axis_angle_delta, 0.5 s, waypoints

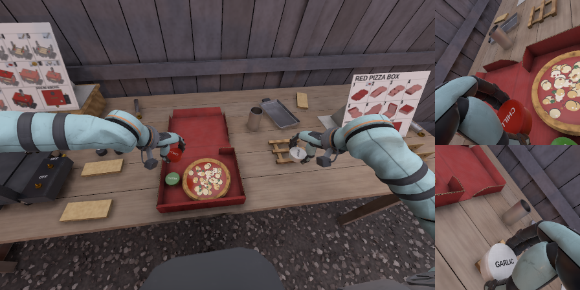R 396 -310 145, 0 0 -100, 98 17 0, 39, tips 13 11 105, 18 64 105, 4 62 105. L 455 76 124, 0 0 -100, -70 71 1, 39, tips 13 -13 104, 18 -65 105, 3 -65 105. Base. Head -8 44. Camera 134 -12 552, 62 -10 -77, -14 -99 2

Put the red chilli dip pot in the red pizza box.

right position: 0.0 -0.1 0.0; rotation: 0.05 0.20 0.98 0.6; gripper: 2.3; thumb: 0.1 1.5 -0.2; index: -0.1 -1.1 -0.2; middle: 0.0 -0.5 -0.2
left position: 2.1 1.1 -4.1; rotation: -0.02 -0.02 -1.00 20.4; gripper: 2.4; thumb: 0.2 -2.1 -0.4; index: -0.1 1.5 -0.3; middle: 0.1 0.7 -0.1
base: 0.0 0.0 0.0
head: 0.4 0.1
